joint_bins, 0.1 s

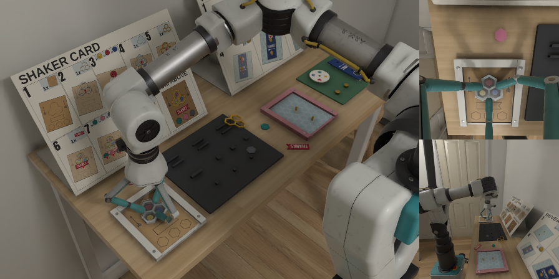R joints 111 -4 -111 85 -73 70 19, 434 194 -5, 0 0 -100, -44 -90 0, 30, tips 0 -21 166, 19 11 167, -19 11 167. Torso joints 269. Camera -87 468 808, 54 -46 -71, -65 -76 0

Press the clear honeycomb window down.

128 128 128 128 128 128 128 23 128 128 128 128 128 128 128 128 128 128
